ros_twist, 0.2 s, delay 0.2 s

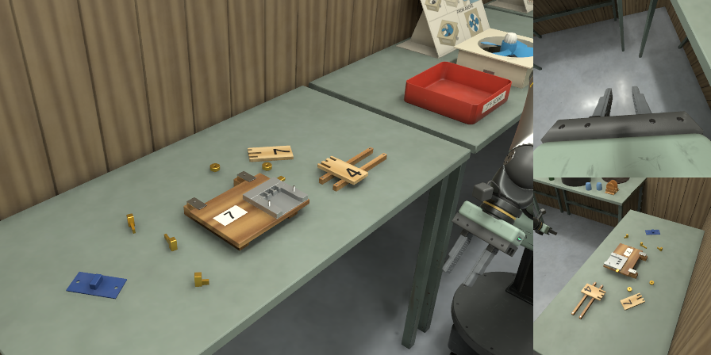R 719 43 921, 62 -9 -78, -14 -99 0, 35. Base. Camera 1526 339 1641, -60 -58 -55, -70 72 0

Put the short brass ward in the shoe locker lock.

twist: {linear: {x: 0.000, y: 0.000, z: 0.000}, angular: {x: 0.00, y: 0.00, z: 0.00}}
gripper: {position: 0.035}
cmd_vel: {linear: {x: 0.055, y: 0.000}, angular: {z: -0.09}}
